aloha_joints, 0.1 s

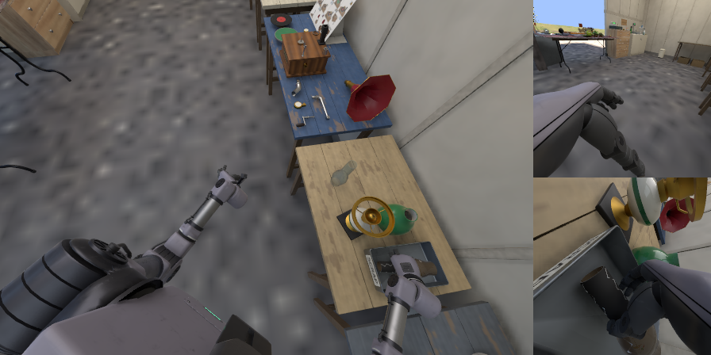R joints -2 24 80 26 -38 -51, 464 -478 738, 19 -45 -87, 82 56 -11, 52, tips 15 12 124, 23 79 125, 5 79 125, -11 40 65, -27 38 59. L joints -10 11 100 141 66 -56, 441 366 777, 64 10 -77, 12 -99 -3, 96, tips 15 12 123, 26 -105 124, 5 -106 125, -16 -106 122, -40 -102 103. Torso joints 508. Base. Camera 209 31 1597, 33 21 -92, 53 -85 0
[-0.173, 0.184, 1.743, 2.458, 1.144, -0.983, 1.00, 0.015, 0.012, 0.123, 0.026, -0.105, 0.124, 0.005, -0.106, 0.125, -0.016, -0.106, 0.122, -0.040, -0.102, 0.103, -0.041, 0.420, 1.403, 0.458, -0.672, -0.882, 0.55, 0.015, 0.012, 0.124, 0.023, 0.079, 0.125, 0.005, 0.079, 0.125, -0.011, 0.040, 0.065, -0.027, 0.038, 0.059, 0.508, 0.000, 0.000, 0.000]

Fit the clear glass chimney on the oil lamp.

[-0.173, 0.184, 1.743, 2.458, 1.144, -0.983, 1.00, 0.015, 0.012, 0.123, 0.026, -0.105, 0.124, 0.005, -0.106, 0.125, -0.016, -0.106, 0.122, -0.040, -0.102, 0.103, -0.041, 0.420, 1.404, 0.458, -0.672, -0.881, 0.54, 0.015, 0.012, 0.124, 0.024, 0.079, 0.125, 0.005, 0.079, 0.125, -0.011, 0.040, 0.066, -0.027, 0.038, 0.059, 0.508, 0.000, 0.000, 0.000]
